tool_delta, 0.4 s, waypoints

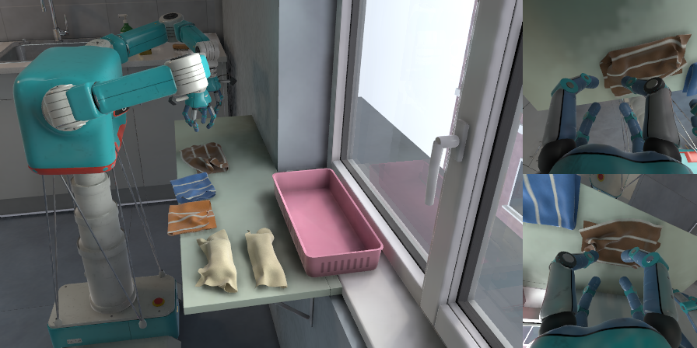R -213 606 1510, -1 100 10, 26 -9 96, 47, tips 0 -30 123, 30 0 123, 0 30 123, -30 0 123. L -193 610 1665, -1 100 -1, 70 0 -71, 46, tips 0 30 123, 29 0 123, 0 -30 123, -30 0 123. Base. Camera 768, 0 47 88, 100 1 0

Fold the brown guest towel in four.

R498494512502500497490t500504500i495500500m500496500r504500500 L492498506500500495490t500495500i496500500m500505500r504500500 B500500500
